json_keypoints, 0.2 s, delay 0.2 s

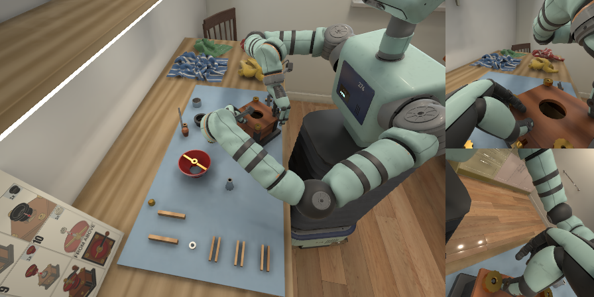R 363 30 116, 0 0 -100, -21 98 0, 22, tips 13 14 105, 13 61 105, 5 36 62. L 476 13 111, -68 -27 -68, -34 94 -3, 4, tips 15 -30 103, 15 -57 106, 5 -37 59. Camera 598 555 594, -6 -65 -76, -100 9 0
{"right": {"points": [363.1, 29.6, 236.4, 367.4, 9.1, 116.4, 358.6, 50.0, 116.4], "thumb": [12.8, 14.1, 104.6], "index": [12.6, 60.9, 104.9], "middle": [5.4, 36.3, 62.1]}, "left": {"points": [557.0, 45.4, 192.6, 471.5, 24.1, 110.4, 479.7, 1.6, 111.1], "thumb": [14.9, -30.4, 102.5], "index": [14.9, -57.1, 105.8], "middle": [5.3, -36.9, 59.4]}}

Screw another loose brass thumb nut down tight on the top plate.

{"right": {"points": [366.9, 3.9, 234.9, 371.7, -19.7, 114.9, 361.5, 28.0, 115.0], "thumb": [13.1, 7.3, 104.6], "index": [12.6, 58.9, 104.9], "middle": [5.4, 37.1, 62.2]}, "left": {"points": [554.7, 43.7, 181.2, 469.6, 23.5, 98.4, 476.4, 4.7, 98.5], "thumb": [13.5, -29.7, 102.8], "index": [13.8, -46.4, 103.8], "middle": [5.3, -36.9, 60.1]}}
